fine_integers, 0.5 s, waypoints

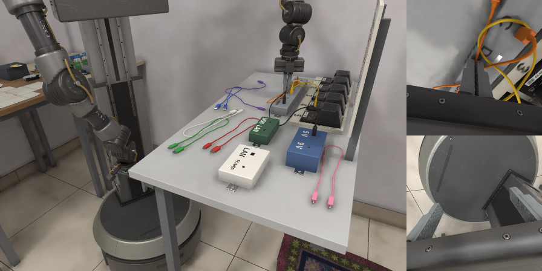R 130 -71 506, -20 6 -98, -76 -64 11, 110. L 319 592 849, 1 0 -100, 67 74 1, 2. Base. Camera 1084 -253 1239, -76 43 -48, 51 86 -4
12978,-7066,50575,28037,-13210,-3216,11000,31939,59242,84876,11237,29266,122,228,0,0,0

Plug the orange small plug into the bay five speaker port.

13010,-7069,50581,28028,-13209,-3218,11000,33228,59072,91684,11298,29288,-23,7,-2,3,3
